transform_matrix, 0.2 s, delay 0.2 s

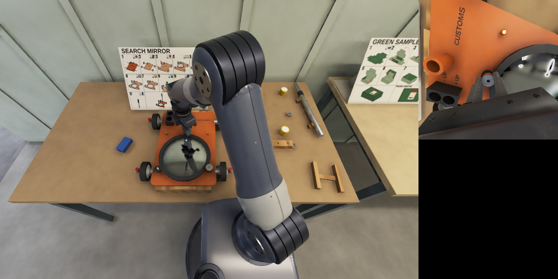R 468 254 85, -1 0 -100, -81 -59 0, 25. Base. Head 0 57. Camera 10 153 716, 54 0 -84, 0 -100 0
matrix: 0.588 -0.809 -0.007 0.468 -0.809 -0.588 0.004 0.254 -0.007 0.003 -1.000 0.085; gripper: 0.025
base: 0.000 0.000 0.000
head: -0.001 0.996

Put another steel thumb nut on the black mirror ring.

matrix: -0.264 -0.964 -0.003 0.469 -0.964 0.264 0.004 0.255 -0.003 0.004 -1.000 0.083; gripper: 0.010
